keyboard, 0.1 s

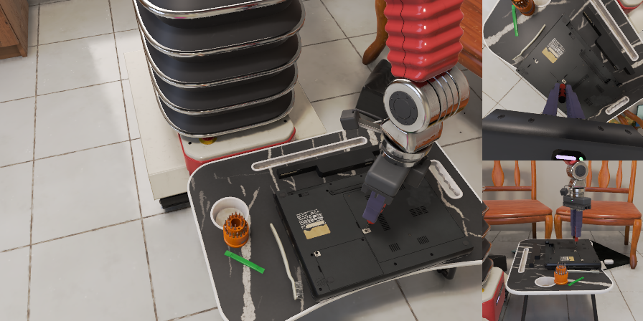R 233 646 382, 1 100 -1, 59 1 81, 17. Camera 1023, -1 79 61, 100 1 0

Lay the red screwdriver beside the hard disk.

> a1 s3 q8 x10
